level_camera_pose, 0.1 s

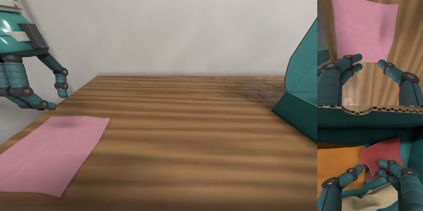R 578 217 153, -25 97 1, -97 -25 0, 30, tips 0 -24 146, 12 24 147, -12 23 147. L -237 122 206, 0 100 0, 0 0 100, 32, tips 0 25 145, 12 -24 146, -12 -24 146. Base. Head 0 35. Camera 1055, 0 57 82, 100 0 0
R644554288475597501403475500030t500500500i500500500m500500500 L441531301500600500500500600032t500500500i500500500m500500500 B500500500 E500500

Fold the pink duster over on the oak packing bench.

R645554288476597501403476500029i500499500 Lm500499500
